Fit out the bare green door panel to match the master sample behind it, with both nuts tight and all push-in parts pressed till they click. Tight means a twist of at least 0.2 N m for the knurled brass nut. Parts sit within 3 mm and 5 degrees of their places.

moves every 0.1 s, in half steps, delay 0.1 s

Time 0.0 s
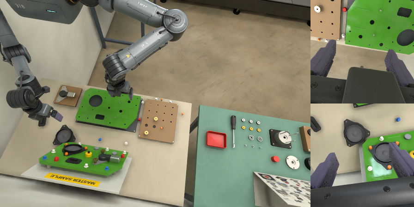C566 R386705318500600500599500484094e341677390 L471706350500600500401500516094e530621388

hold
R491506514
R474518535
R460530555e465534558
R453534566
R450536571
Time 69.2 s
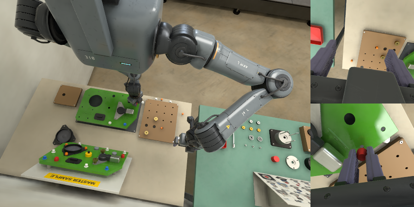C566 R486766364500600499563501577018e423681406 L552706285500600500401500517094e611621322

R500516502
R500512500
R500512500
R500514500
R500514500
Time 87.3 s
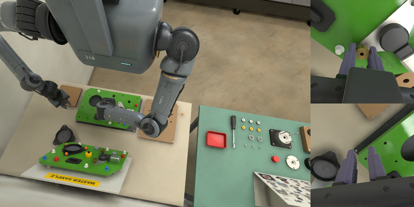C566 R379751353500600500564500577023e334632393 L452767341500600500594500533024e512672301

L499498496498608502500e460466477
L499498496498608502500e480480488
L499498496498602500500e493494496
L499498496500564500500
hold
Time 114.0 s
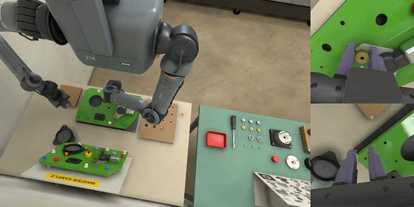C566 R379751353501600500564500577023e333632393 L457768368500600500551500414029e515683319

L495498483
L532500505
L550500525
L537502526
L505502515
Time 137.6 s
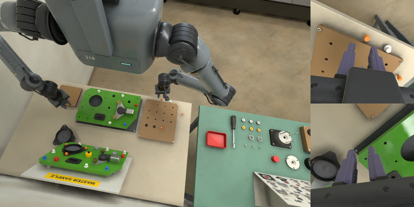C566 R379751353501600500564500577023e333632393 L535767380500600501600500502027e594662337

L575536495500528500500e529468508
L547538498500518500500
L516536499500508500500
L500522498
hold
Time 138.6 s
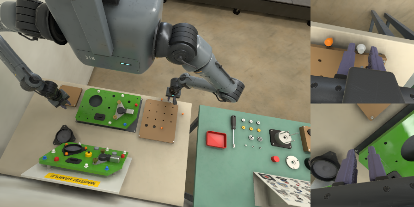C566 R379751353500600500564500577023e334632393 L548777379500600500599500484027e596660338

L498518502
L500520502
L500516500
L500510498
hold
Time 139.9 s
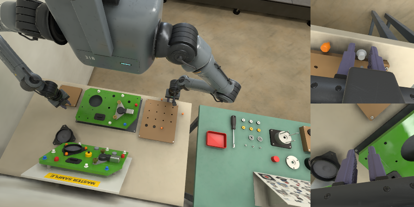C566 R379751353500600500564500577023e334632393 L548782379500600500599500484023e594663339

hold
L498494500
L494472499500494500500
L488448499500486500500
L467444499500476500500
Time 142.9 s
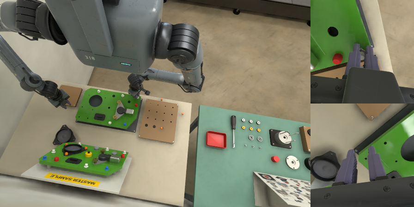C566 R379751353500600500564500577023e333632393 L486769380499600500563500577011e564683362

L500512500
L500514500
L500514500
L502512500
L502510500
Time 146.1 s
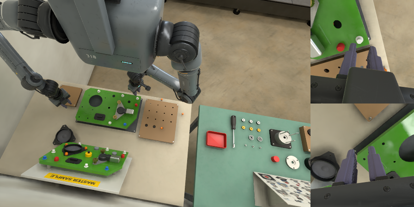C566 R381751355500600499564500577023e335632396 L488755382499600500563500577023e559687350

B451520501
B446522501
B444522501
B446521501
B451520501
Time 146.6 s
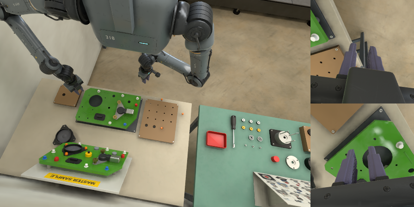C566 R397751381501600500564500577023e351632421 L503755408500600500563500578023e574687375

B459517501
B469512501
B481507500
hold
hold
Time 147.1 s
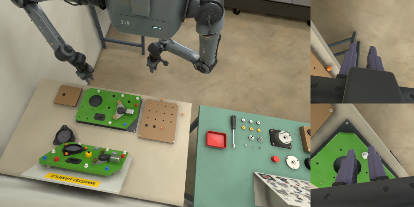C566 R408751400500600500564500577023e362632440 L515755428499600500563500578023e586687394

hold
hold
hold
hold
R504502501498502500540 L503500495
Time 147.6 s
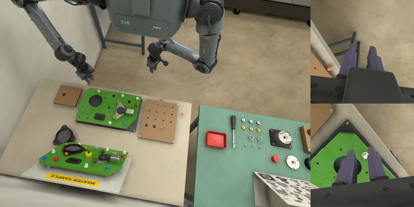C566 R408751399500600500564500577023e362632439 L515755427499600500563500578023e585687394

R522510503489508496540 L522498474e534488483
R540516506480516490540 L545496452e571474482
R548520506474520488540 L563494436e601456507
R545520508471520490540 L568492429e615440537
R545518510471520490540 L569492425e611428554
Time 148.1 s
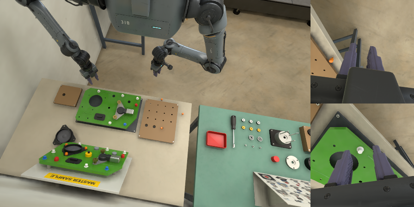C566 R416755400507598484573506568053e365634447 L525754415500600501563500578023e606678395

R542516507472518488533 L567494424e599424554
R538516506473518490500 L564494428e578426547
R536516506475518491500 L560494431e558436545
R538514506477516491500 L556494436e538450543
R536514506477516491500 L557494434e522464539
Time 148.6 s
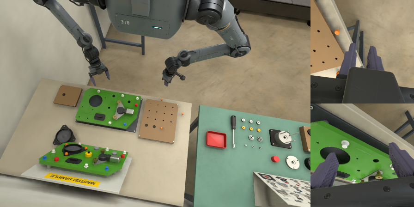C566 R427759402511590459584513552094e376641461 L543752395500600500563500578023e625660409

R538514504475518491500 L561494433e510478539
R540516506473518490500 L564494430e501490533
R541516509473520490500 L564494430e497498514
R543516509474520488500 L553496442500500498500e500500498
R543516507472520488500 L537498461e502502490
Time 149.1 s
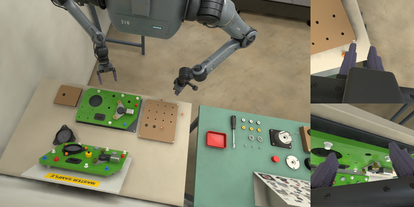C566 R438763404510577437593515533094e394651472 L560751377499600500563500578023e627656414

R541516509471520490500 L517498479e501502494
R543516511474520488500 L506498493
R541514511474520488500 L500500500
R539514508471520490500
R541514509471520490500
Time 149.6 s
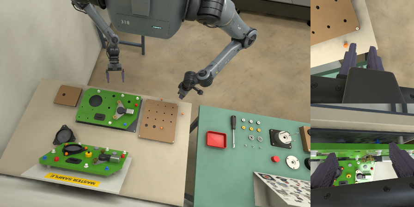C566 R450768407504556417599510511094e418662477 L563750373500600500563500578023e627656414

R541514509474520488500
R537514510476518489500
R531512507479516492500
R520506504489508496500
R506502501
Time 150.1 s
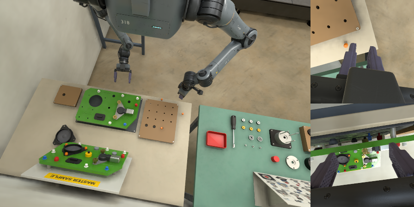C566 R459771409494537407600501494094e441669473 L563750373500600500563500578023e627656414

hold
hold
R502500500
hold
Re497504497
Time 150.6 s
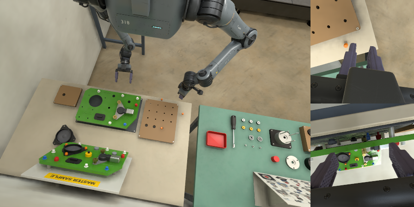C566 R460771409494536407600500493094e443670472 L563750373500600500563500578023e627656414

Re490512488
Re490518479
Re491520476
Re493520476
Re495520476
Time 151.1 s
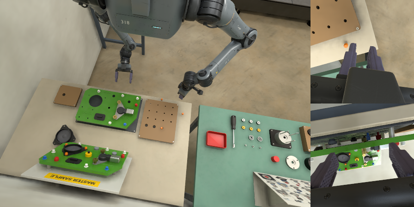C566 R460771409494536407600500493094e441673468 L563750373500600500563500578023e627656414

Re495518474
R500500498500502500466e498518473
R508496483506502499500e467512481 L487500501
R524490466519502498500e426502491 L468500506
R532486456529502496500e414496490 L449502510
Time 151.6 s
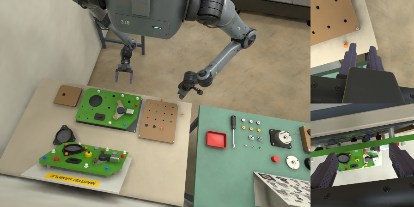C566 R462771407493540409600500492094e432677461 L562750373500600500563500578023e625659414

R541486449534502495500e428496485 L438500511
R549484445536502495500 L441500510
R547480442536500495500 L452500506
R547480441536500493500 L471500504
R547482441538502496500 L487500503
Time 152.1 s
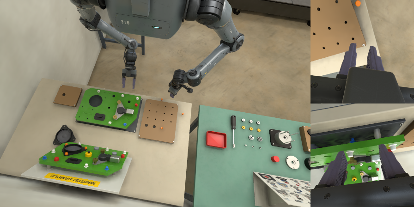C566 R472767394493565425599499490060e420677458 L548750376500600500563500578023e616667416

R549480443538504496500
R547480444536504495500
R545480444536502495500e543528460
R547478442538502494500e554530450
R547478444538502494500e567528443
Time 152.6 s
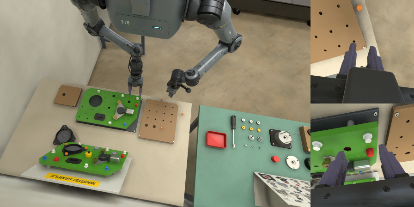C566 R485761378494588452599499487060e427682450 L546750376500600500563500578023e615668417

R546478446538502496500
R546478446538504496500
R549476445538504496500e560522374
R545478450534502495500e528514359
R533482460527502498500e508504383
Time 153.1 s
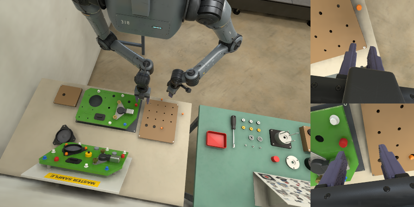C566 R499755363499599486599499485060e446689427 L546750376500600500563500578023e615668417

R519488477518502500500e503498427
R506496491e502498472
hold
R498502502
hold
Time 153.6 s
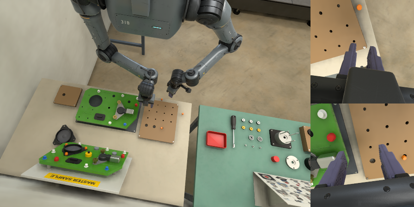C566 R504752357500600500599500484060e448690410 L546750376500600500563500578023e615668417

hold
hold
B500503500
B500509500
B499516500
B497523500
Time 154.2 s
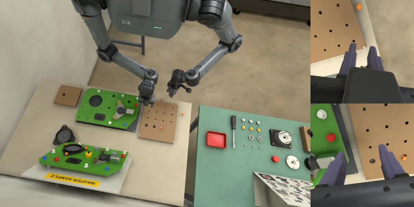C566 R506752356500600500599500484060e451690410 L548750376500600500563500578023e619668416

B496530500
B496536500
B496542500
B496547499
B495552499
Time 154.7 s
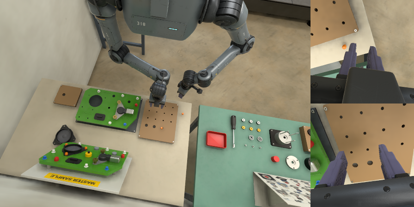C566 R523752355500600500599500484060e467690409 L565750375500600500563500578023e634668415

B494556500
B493560500
B493564500
B493567500
B493568499
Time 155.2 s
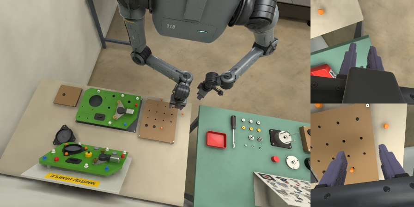C566 R559752353500600500599500483060e507690406 L601750373500600500563500578023e674668413

B493569499
B493570500
B493570500
B493569500
L498500500 B493568499
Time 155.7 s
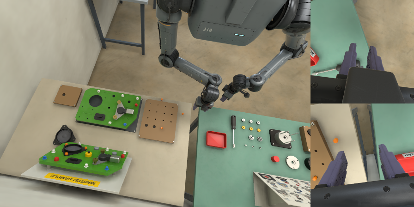C566 R598752350500600500599500483060e546690404 L640750370500600500563500578023e713668410

B493566499
B493563500
B494559500
B495554500
B495550500
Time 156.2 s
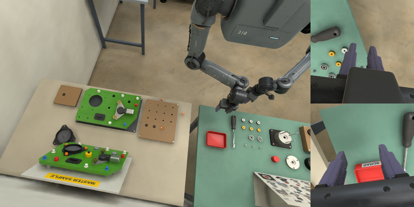C566 R633752348500600500599500483060e580690402 L676750368500600500563500578023e748668407

B495546500
B496540499
B496534499
B497528500
B498521500
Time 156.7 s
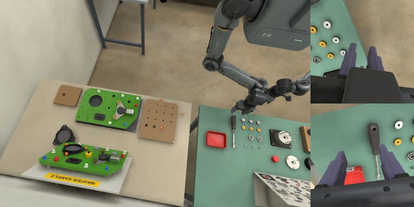C566 R654752347500600499599500483060e599690401 L697750366500600500563500577023e766668406

B499514500
B499507500
hold
hold
hold
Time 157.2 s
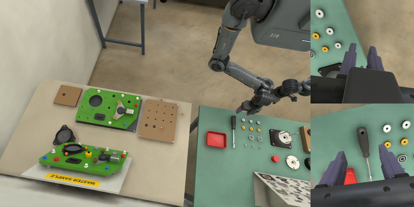C566 R661752346500600500599500483060e606690400 L704750366500600500563500577023e773668406

hold
hold
hold
Re487502505
Re479502510
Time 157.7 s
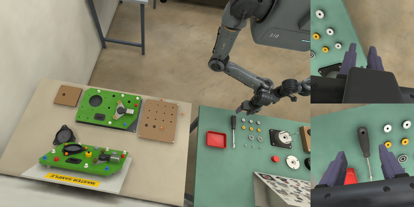C566 R661752346500600500599500483060e604690400 L704750366500600500563500577023e773668406

Re481502512
Re483502513
R500502498
R499522494e511500525
R500546490
